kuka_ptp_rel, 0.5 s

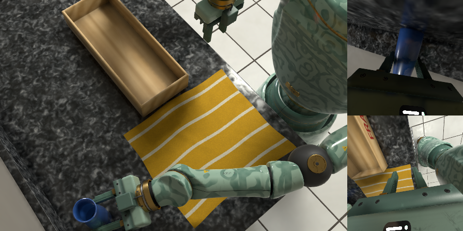R joints 129 49 -79 127 -105 129 -54, 367 -185 154, 1 0 -100, -100 -1 -1, 40. L joints 96 -1 -83 33 35 -23 -120, 860 4 67, 92 -30 -26, 31 95 -1, 52. Torso joints 214. Base. Camera 768 187 873, -23 -32 -92, -81 59 0

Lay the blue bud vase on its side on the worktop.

R: PTP_REL {A1 -0.02, A2 -0.05, A3 -0.06, A4 -0.11, A5 -0.05, A6 -0.02, A7 -0.06}
L: PTP_REL {A1 3.13, A2 5.23, A3 6.04, A4 17.14, A5 6.16, A6 -23.06, A7 11.07}
L: GRIP(42.2)
